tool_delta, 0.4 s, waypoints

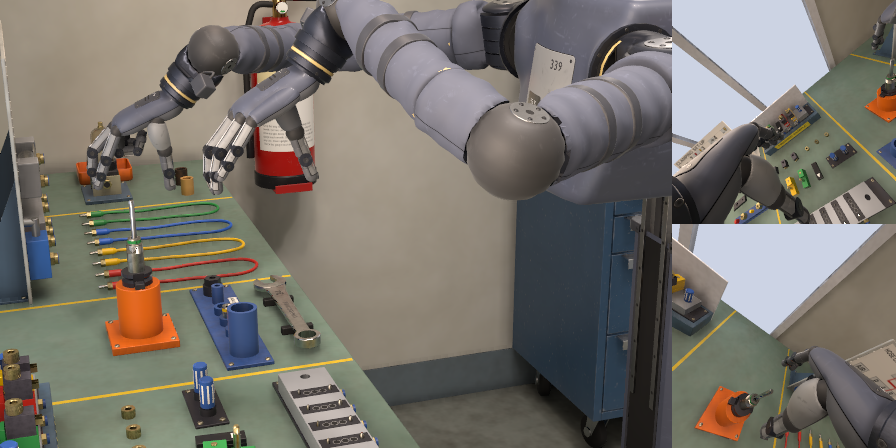R -304 447 1572, -12 99 5, -98 -11 -17, 89, tips 16 -3 125, 24 99 126, 6 102 126, -10 40 65, -22 39 59. L -95 364 1285, 0 100 0, 97 0 25, 96, tips 15 12 123, 21 -106 124, 4 -106 125, -13 -107 122, -28 -104 102. Base. Camera 697, -1 31 95, 100 2 0

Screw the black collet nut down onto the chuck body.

R432448502506504483494t499504500i500497500m500495500r500500501l500500500 L501500500500500500500 B500500500
